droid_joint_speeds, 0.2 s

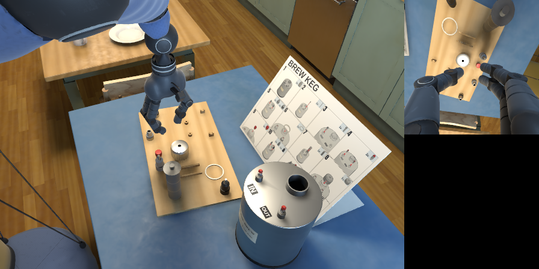R joints 113 14 -121 109 -61 14 -19, 688 15 180, -1 -2 -100, -94 -34 2, 34, tips 0 -29 177, 15 27 178, -15 27 178. Torso joints 784. Base. Camera 651 -658 845, 13 67 -73, 98 -19 0

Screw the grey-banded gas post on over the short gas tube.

[-0.16, -0.28, 0.03, 0.01, 0.09, -0.17, -0.27, 0.78, 0.000, 0.000, 0.000, 0.000, 0.000, 0.000, 0.000, 0.000, 0.000, -0.001, 0.000, 0.000, 0.00]
